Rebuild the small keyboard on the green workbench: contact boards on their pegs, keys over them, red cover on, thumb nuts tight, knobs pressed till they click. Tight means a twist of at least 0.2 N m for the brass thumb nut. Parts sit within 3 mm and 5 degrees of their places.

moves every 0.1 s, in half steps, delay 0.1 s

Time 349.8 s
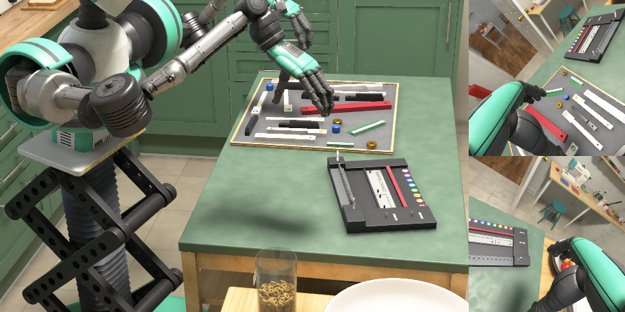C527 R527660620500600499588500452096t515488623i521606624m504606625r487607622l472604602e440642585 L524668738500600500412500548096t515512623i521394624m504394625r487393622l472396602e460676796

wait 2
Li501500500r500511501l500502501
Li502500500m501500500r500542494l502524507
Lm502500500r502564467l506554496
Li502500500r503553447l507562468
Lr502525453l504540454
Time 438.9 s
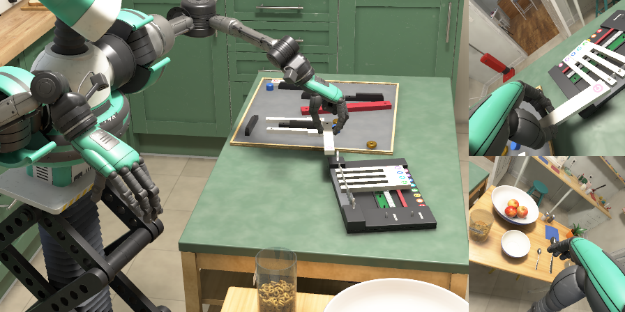C527 R446660526500600500589500455096t515488623i521606624m504606625r487607622l472604602e348646526 L547705681501600498400501501017t515469624i524436625m507437625r490457556l478459551e468652753

L524500462502410498500e600458413
L524500458502412500500e596458396
L526500456502414500500e587464385
L526506454502414500500
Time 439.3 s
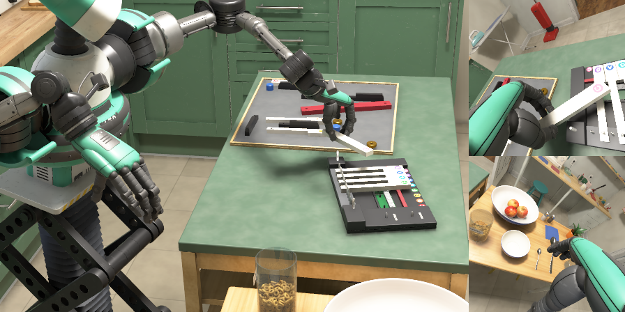C527 R447660526500600500589500455096t515488623i521606624m504606625r487607622l472604602e348646526 L553705673503600499420502441017t515469624i524436625m507437625r490457556l478459551e488644736

L526508456502414500500
L524508458502418500500
L519510466500426500500
L514512475500436498500e522514416
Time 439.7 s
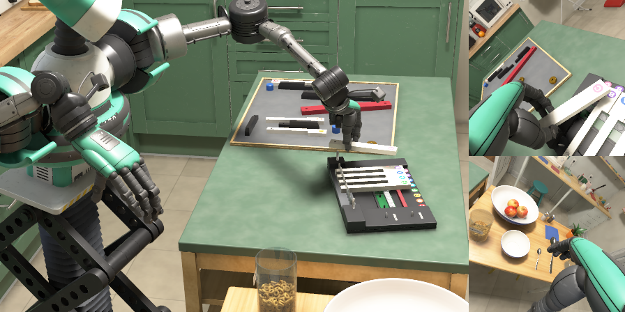C527 R447660526500600500589500455096t515488623i521606624m504606625r487607622l472604602e348646526 L558707664502600502469503405017t515469624i524436625m507437625r490457556l478459551e501643711

L510512483502446498500e512512431
L507514489500460500500
L505520492500478500500
L502518496500492500500
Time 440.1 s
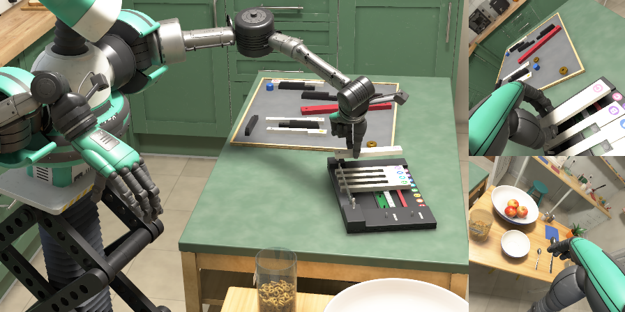C527 R447660526500600500589500455096t515488623i521606624m504606625r487607622l472604602e348646526 L560710661502600503504503400017t515469624i524436625m507437625r490457556l478459551e505646696

hold
L500502500
hold
hold
L500504500499502506500
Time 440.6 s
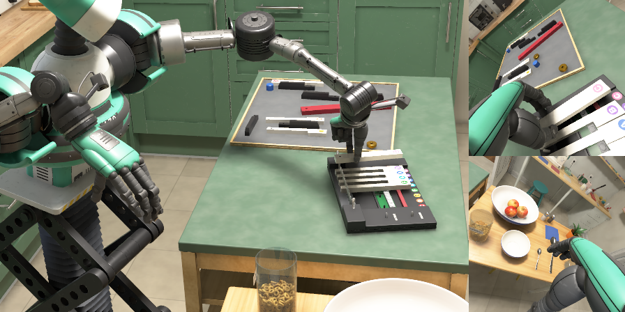C527 R447660526500600500589500455096t515488623i521606624m504606625r487607622l472604602e348646526 L561712660502600504506503400017t515469624i524436625m507437625r490457556l478459551e505648694

L500510500499504512500
L500512500499502514500
L502512500499500510500
L502510500499500506500
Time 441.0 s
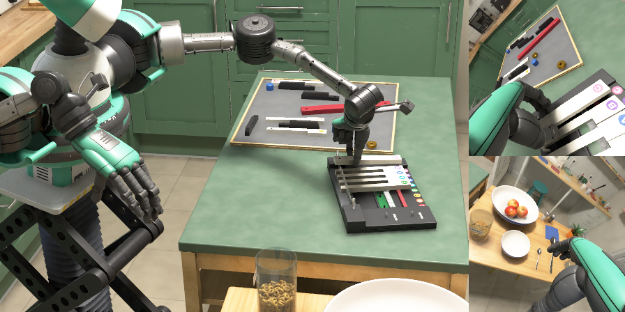C527 R447660526500600500589500455096t515488623i521606624m504606625r487607622l472604602e348646526 L561714660494600503504503400017t515469624i524436625m507437625r490457556l478459551e505649692

L500510500
L500508500500502502500
L500504500500504500500
L500502500500504500500
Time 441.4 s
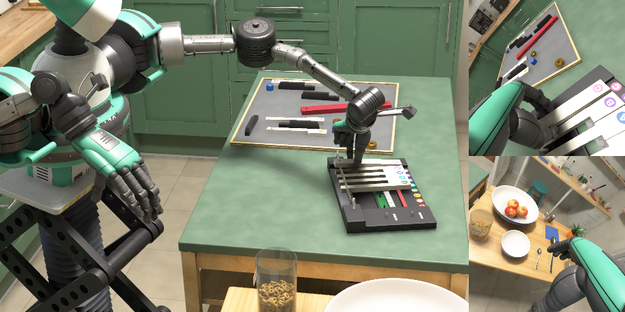C527 R447660526500600500589500455096t515488623i521606624m504606625r487607622l472604602e348646526 L561716660492600503503503400017t515469624i524436625m507437625r490457556l478459551e505650690

hold
hold
Lt501488497i499507498m499506498
Lt500496499i500502499m500502499
Lt500501500i500499500m500499500
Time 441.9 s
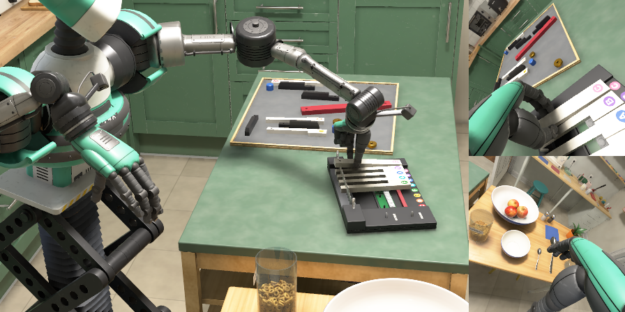C527 R447660526500600500589500455096t515488623i521606624m504606625r487607622l472604602e348646526 L561716660492600503502503400018t515469624i524436625m506437625r490457556l478459551e505650690

Lt500501500i500499500
Lt500502500i500498500m500498500
Lt500503500i500498500m500498500
Lt500504500i500497500m500497500
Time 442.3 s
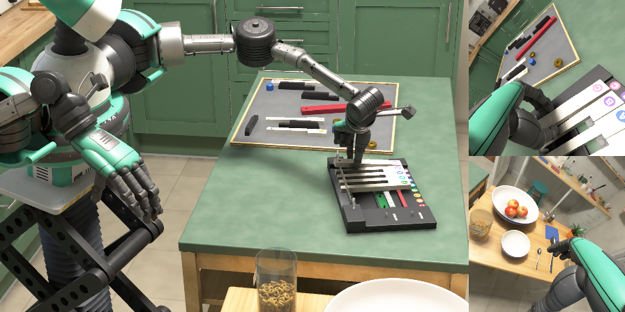C527 R446660526500600500589500455096t515488623i521606624m504606625r487607622l472604602e348646526 L561716660492600503502503400021t515470624i524434626m507435626r490457556l478459551e505650690

Lt500504500i500498500m500498500
Lt500504501i500499500m500499500
Lt500504501i500501500
hold
